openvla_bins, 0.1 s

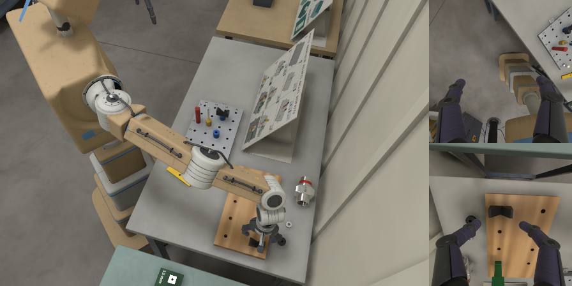R 154 322 1118, -1 54 84, -96 -24 14, 69, tips 0 -44 146, 0 42 147. L -278 -532 1311, 0 55 84, 55 70 -46, 126, tips 0 75 146, 0 -74 147. Base. Camera 1207, 0 -55 -84

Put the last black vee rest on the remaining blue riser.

128 132 131 128 128 128 141 128 128 128 128 128 128 128 128 128 128 128 128 255 128 128 128 128 128 128 128 128 128
